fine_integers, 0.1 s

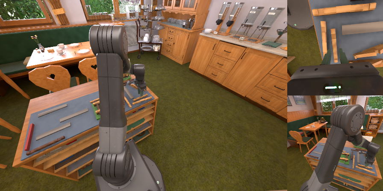R 436 -349 823, 0 0 -100, 100 0 0, 26. Base. Camera -99 -45 1402, 61 -38 -70, -53 -85 0
43644,-34910,82312,-22214,-22148,-31,2586,0,0,0

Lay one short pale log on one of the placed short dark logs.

43595,-34810,81623,-22229,-22152,-21,2586,-9,7,0
